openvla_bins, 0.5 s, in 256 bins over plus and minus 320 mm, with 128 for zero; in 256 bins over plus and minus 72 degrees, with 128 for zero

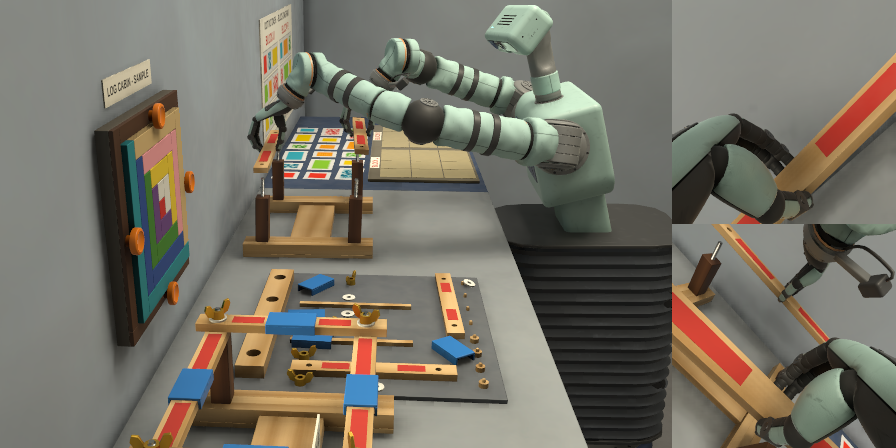R 54 -217 1818, 0 94 33, -100 -1 3, 25, tips 11 18 104, 17 55 105, 3 56 105. L -154 -178 1766, 0 94 34, 100 1 -4, 25, tips 13 -20 104, 17 -57 105, 3 -57 105. Base. Camera 625, 0 -94 -33

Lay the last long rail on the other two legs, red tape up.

128 128 128 128 128 128 32 128 128 128 128 128 128 128 128 128 129 135 129 128 129 129 33 128 128 128 128 128 128 128 128 128 128 128 128
